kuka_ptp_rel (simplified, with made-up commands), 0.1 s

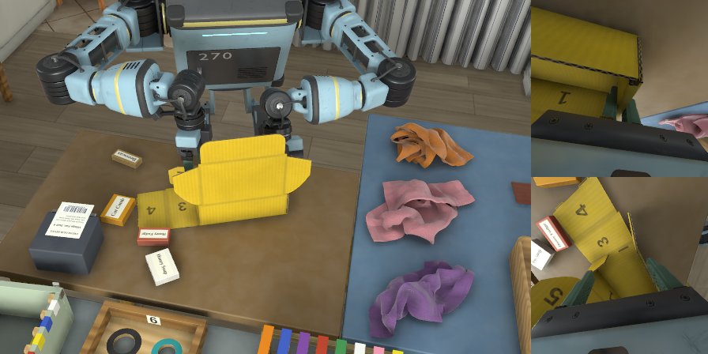R joints 121 34 -84 108 86 -93 -3, 506 -124 102, 11 3 -99, -97 23 -10, 92. L joints 113 28 -89 113 53 -90 90, 532 83 39, 48 3 -88, -7 100 0, 9. Torso joints 343. Camera 1501 -100 1033, -71 10 -70, 12 99 2

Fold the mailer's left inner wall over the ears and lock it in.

R: PTP_REL {A1 -0.47, A2 0.52, A3 0.54, A4 0.69, A5 0.63, A6 -0.24, A7 7.29}
R: GRIP(57.7)
L: PTP_REL {A1 0.04, A2 0.95, A3 -0.01, A4 0.56, A5 0.00, A6 0.52, A7 -0.72}
L: GRIP(7.5)
